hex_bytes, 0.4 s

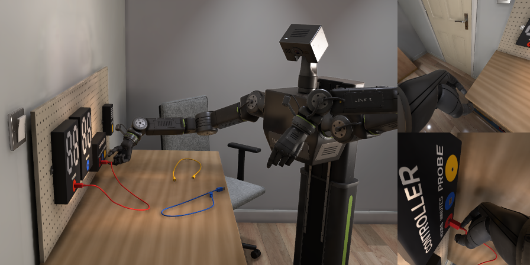R -342 552 1740, -49 2 -87, -3 100 4, 9, tips 12 25 104, 12 56 105, 5 36 63, -8 33 55, -18 33 50. L 211 373 1186, -31 84 45, 50 -26 83, 13, tips 12 -21 104, 13 -57 105, 6 -36 62, -8 -34 55, -18 -32 50. Base. Camera 654, 1 24 97, 100 -3 0

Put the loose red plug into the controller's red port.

8507FC837800800800E818008008007FD7F67ED8008008008008008008008008007F98077FB800800800D7B800800800800800800800800800800800800800800800800800800
